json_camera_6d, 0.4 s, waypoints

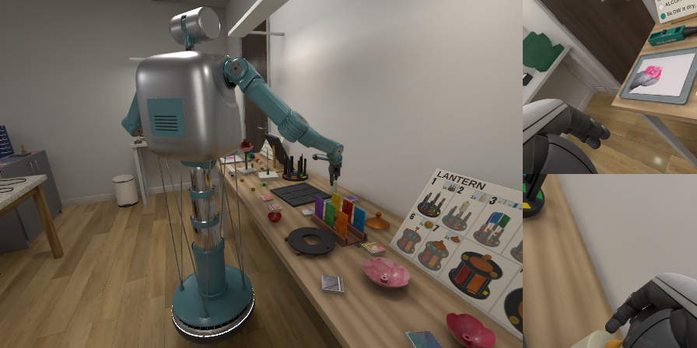R 375 38 1236, 3 95 31, 54 -28 80, 33, tips 15 14 124, 15 80 125, 6 44 74. L -489 -247 1633, 3 95 31, -16 31 -94, 96, tips 15 12 123, 21 -106 124, 4 -106 125. Base. Camera 499, -3 -95 -31
{"right": {"position": [0.375, 0.038, 1.236], "rotation": [-0.841, -0.146, 0.520, 0.540, -0.275, 0.796], "gripper": 0.033, "thumb": [0.015, 0.014, 0.124], "index": [0.015, 0.080, 0.125], "middle": [0.006, 0.044, 0.074]}, "left": {"position": [-0.489, -0.247, 1.633], "rotation": [0.987, 0.025, -0.159, -0.159, 0.306, -0.939], "gripper": 0.096, "thumb": [0.015, 0.012, 0.123], "index": [0.021, -0.106, 0.124], "middle": [0.004, -0.106, 0.125]}, "base": [0.000, 0.000, 0.000]}

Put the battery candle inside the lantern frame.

{"right": {"position": [0.375, 0.038, 1.236], "rotation": [-0.841, -0.145, 0.521, 0.540, -0.276, 0.795], "gripper": 0.025, "thumb": [0.015, 0.020, 0.124], "index": [0.015, 0.075, 0.125], "middle": [0.006, 0.044, 0.075]}, "left": {"position": [-0.489, -0.247, 1.633], "rotation": [0.987, 0.025, -0.159, -0.159, 0.306, -0.939], "gripper": 0.096, "thumb": [0.015, 0.012, 0.123], "index": [0.021, -0.106, 0.124], "middle": [0.004, -0.106, 0.125]}, "base": [0.000, 0.000, 0.000]}
